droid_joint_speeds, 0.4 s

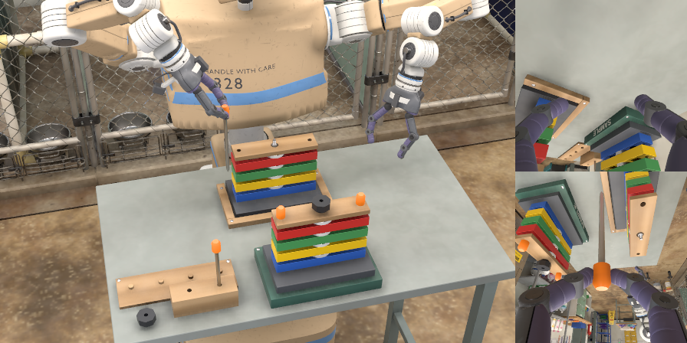R joints 140 36 -96 94 -67 48 4, 390 -127 1196, 13 56 -82, -97 22 0, 12, tips 0 -14 145, 0 15 146. L joints 134 65 -110 133 -68 19 18, 346 275 995, 23 -33 -91, 82 58 0, 70, tips 0 44 146, 0 -43 147. Torso joints 445. Base. Camera 1748 -357 2168, -75 17 -64, 22 97 -1

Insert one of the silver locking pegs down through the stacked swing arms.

[-0.05, -0.01, 0.33, 0.33, 0.12, 0.12, 0.15, 1.00, 0.000, 0.000, 0.000, 0.000, 0.000, 0.000, 0.00, 0.00, 0.00, 0.00, 0.00, 0.00, 0.00, 0.45, 0.000, 0.000, 0.000, 0.000, 0.000, 0.000, 0.000, 0.000, 0.000, 0.000]
